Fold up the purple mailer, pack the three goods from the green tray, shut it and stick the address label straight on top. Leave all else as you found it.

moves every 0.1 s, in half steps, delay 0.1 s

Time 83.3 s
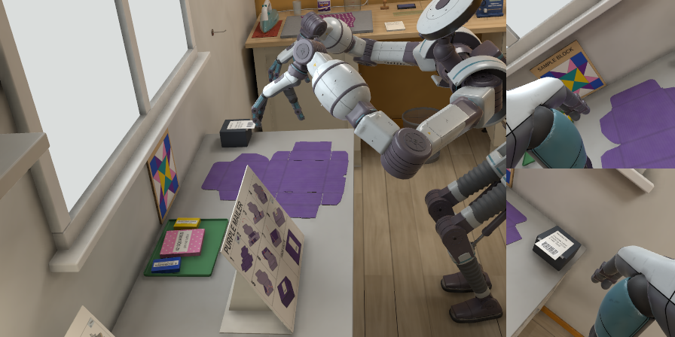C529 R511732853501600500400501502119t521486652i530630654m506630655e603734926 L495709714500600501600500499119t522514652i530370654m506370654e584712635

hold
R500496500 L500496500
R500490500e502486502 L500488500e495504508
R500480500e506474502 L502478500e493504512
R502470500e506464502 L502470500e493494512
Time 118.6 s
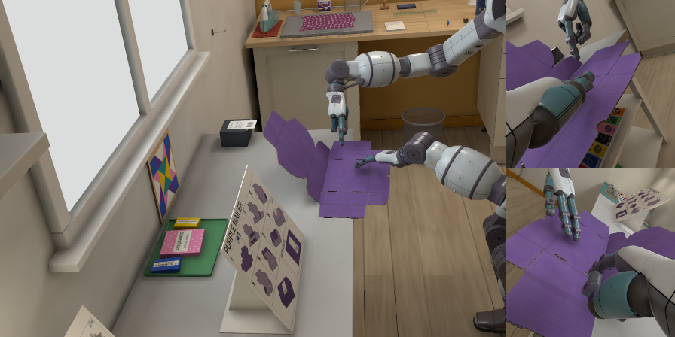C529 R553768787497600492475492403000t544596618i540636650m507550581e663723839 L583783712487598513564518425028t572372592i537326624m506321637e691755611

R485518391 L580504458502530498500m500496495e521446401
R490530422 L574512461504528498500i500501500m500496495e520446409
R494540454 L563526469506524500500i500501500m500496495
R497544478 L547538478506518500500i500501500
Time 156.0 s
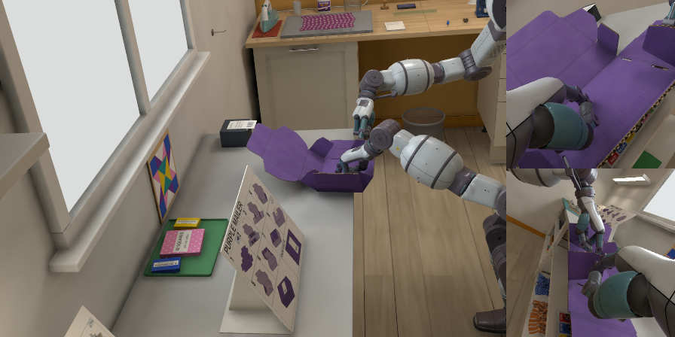C529 R574772780483594469455465418000t544596618i540636649m507550580e700730844 L557777709499600503586503449000t545404617i540364650m507450580e664756626

R542528574490538506500
R528520547494528504500
R509508518 Li499510503
hold
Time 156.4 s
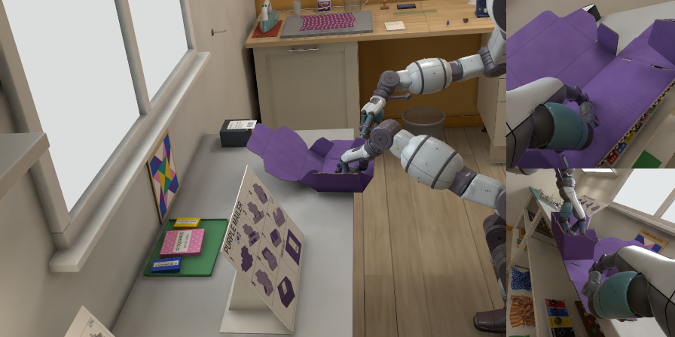C529 R582777794472591469440458432000t544596618i540636650m507550580e720729844 L557777709499600503586503449000t545404617i539363649m507450580e664756626

hold
hold
hold
hold
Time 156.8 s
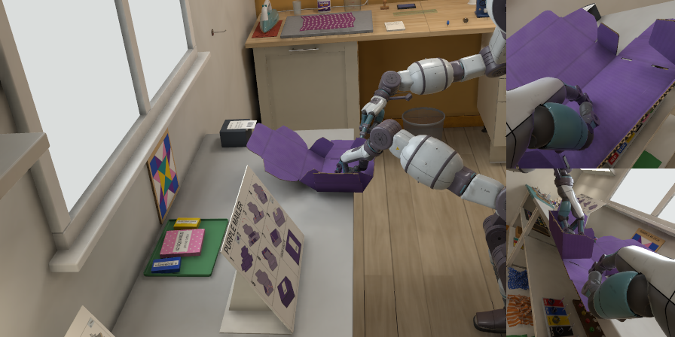C529 R582777794472591469439458433000t544596618i540636650m507550580e721729844 L557777709499600503586503449000t545404617i540364650m507450580e664756626

R498502498
hold
hold
hold
R528526489487510513500e557516471
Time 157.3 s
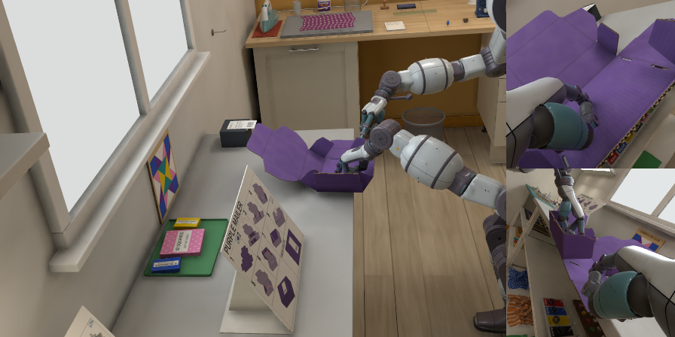C529 R582777794472591469439458433000t544596618i540636650m507550580e721729844 L557777709499600503586502449000t545404617i540364649m507450580e664756626

R557550479475520525500
R573564477473524529500
R565558477475524529500e605570353
R539564480481518523500e564562361
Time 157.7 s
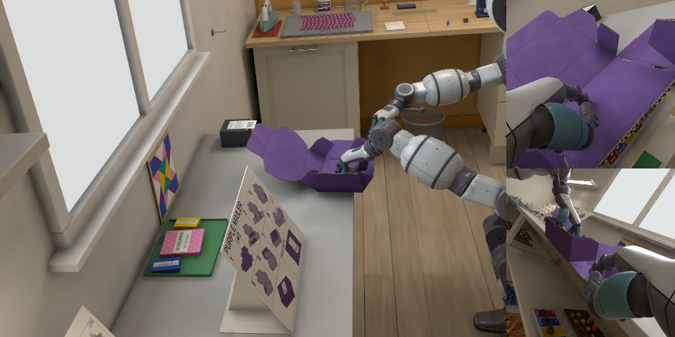C529 R589783791459583462439444444000t544596618i540636650m507550580e738737829 L557778709498600503586503449000t545404617i540364649m507450580e664756626

R513570481489512515500e521552387 Li499511504
R487562485494506506500e485540429
R469548489
R458526494
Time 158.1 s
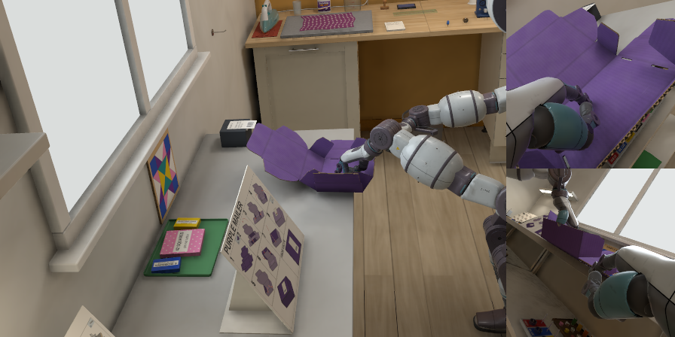C529 R595797786443571458443429458000t544596618i540636650m507550580e744748806 L557777709499600503586502449000t545404617i540364650m507450580e664756626

R454508496
R454498498
R456496498
R470490497
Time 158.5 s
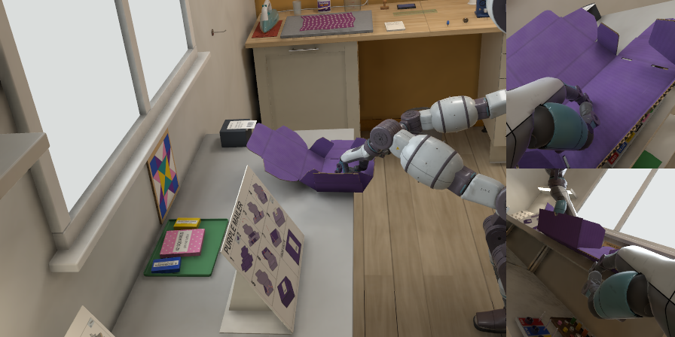C529 R586799785443570458443429458000t544596618i540636650m507550580e735752805 L557777709499600502586502449000t545404617i540364650m507450580e664756626

R484478501
R494472500e505490518
R496472500i499501499e507490520
R492468498500500498500e501488526
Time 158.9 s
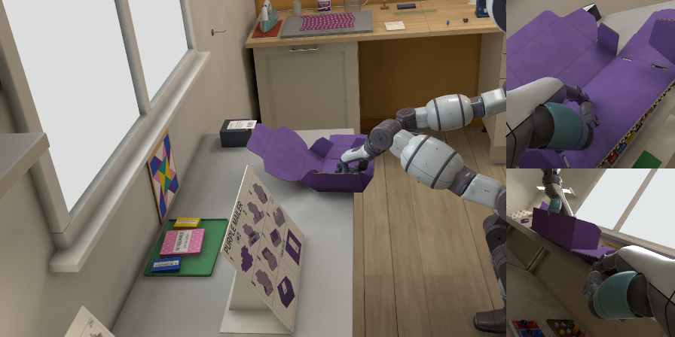C529 R582795785443571459443429458000t544596618i541635650m507550580e733751807 L557777709499600503586503449000t545404617i540364650m507450580e664756626

R486464497502498496500
R478454493506492494500
R477458489509488488500i500502499
R475458487511488483500i500502499
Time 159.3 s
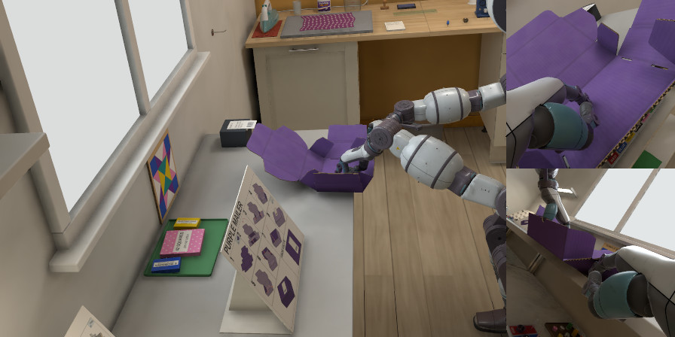C529 R580787784445573459442432455000t544596618i540635650m507550580e731748815 L557777709499600502586502449000t545404617i540364650m507450580e664756626

R473458487515488479500i500503499
R471460487515490479500
R467464486515494481500
R465470480513496483500
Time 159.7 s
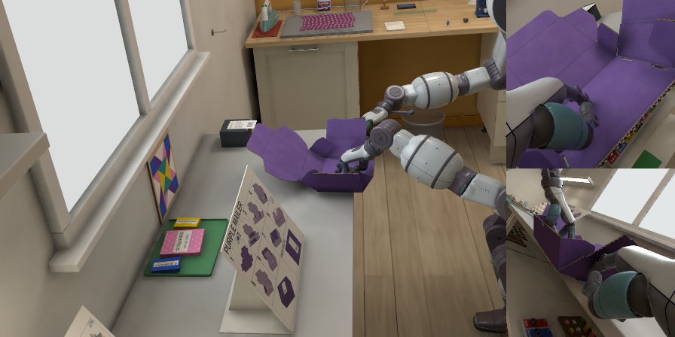C529 R576780782458583463439444445000t544596618i540635650m507550580e721737835 L557777709499600502586502449000t545404617i540364650m507450580e664756626

R463472478513498485500
R463478476511500487500i501503499
R463484474511500487500i501504499
R469492471510500490500
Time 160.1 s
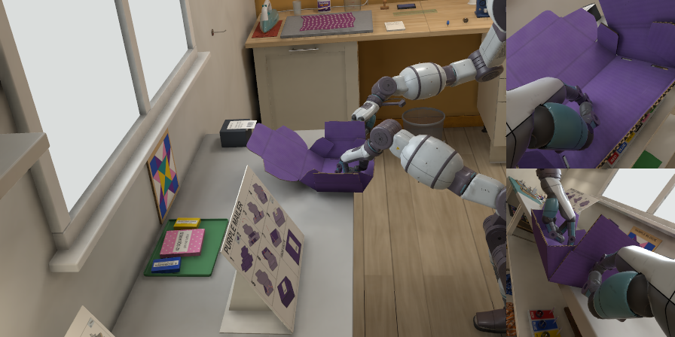C529 R568773778469591472434458438000t544596618i539635650m507550580e707732842 L557777709499600502586502449000t545404617i540364650m507450580e664756626

R475498471508502494500
R485504477504500496500i501505498
hold
R507506516496500502500i502506497
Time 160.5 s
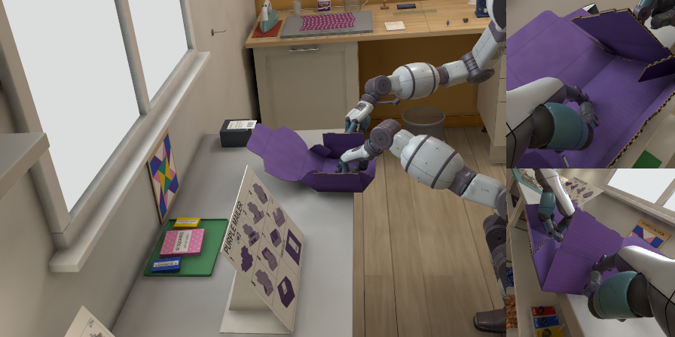C529 R564772773474594477431465436000t544596618i539634651m507550580e699733841 L557777709499600502586503449000t545404617i540364650m507450580e664756626

R524510545492500508500i502507497
R535516564492502510500
R539522568494504506500
R547524566496506504500i501500500
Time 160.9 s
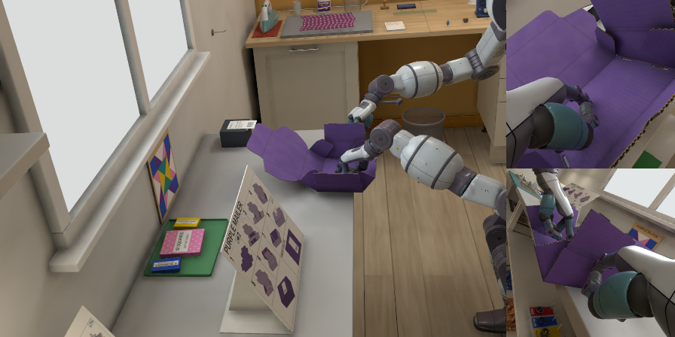C529 R568773780470591473433460438000t544596618i541640648m507550580e707730844 L557777709499600503586503449000t545404617i540364650m507450580e664756626

R555522562496508504500i500497501 Li499511503
R561508555496510504500i499496502
R559490553498512500500
R544454544504512494500
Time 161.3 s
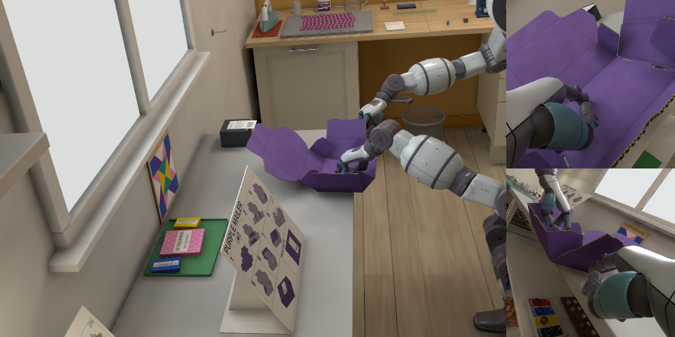C529 R579776793465589472431455443000t544596618i541638649m507550580e723725847 L557777709499600503586503449000t545404617i540364649m507450580e664756626

R527420531509510488500
R515400521511508483500
R515400517511510483500
R511428512507508488500
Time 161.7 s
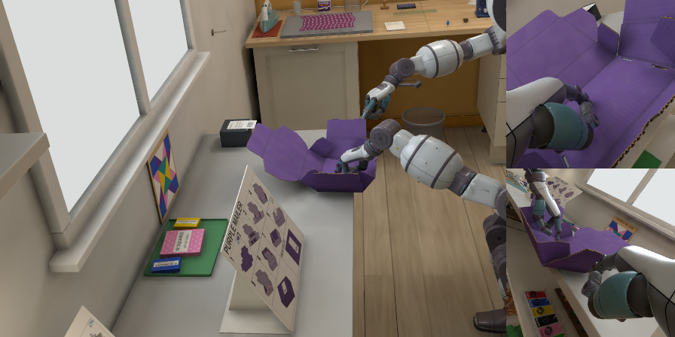C529 R587764800468592478425461447000t544596618i540636650m507550580e729709859 L557777709499600502586502449000t545404617i540364649m507450580e664756626

R504470506
R498498502
Li498511504
hold
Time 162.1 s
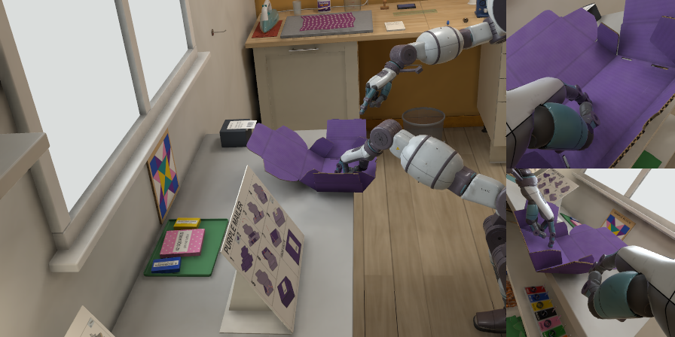C529 R589752802474595483420469449000t544596618i540636650m507550580e729702863 L557778709499600503586503449000t545404617i540364649m507450580e664756626

hold
L502498498
L506470500492496492500
L521432511496486502500
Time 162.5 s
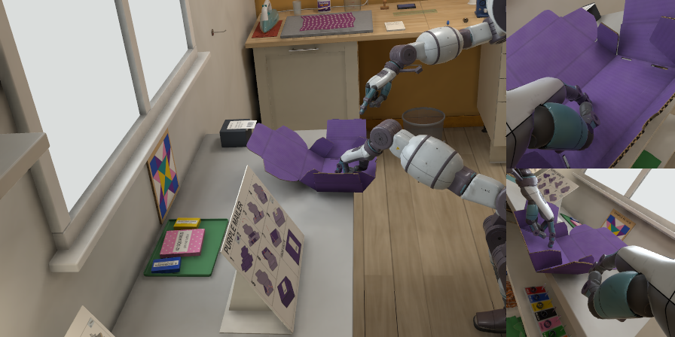C529 R589752802474595483420469449000t544596618i540636650m507550580e729702863 L557777709499600502586501449000t545404617i540365650m507450580e664756626

L539402522505474514500i500497499
L555390527509466520500i501492497
L557396527509464522500i501491497e540518546
L535434518505476516500i501494498e519508523
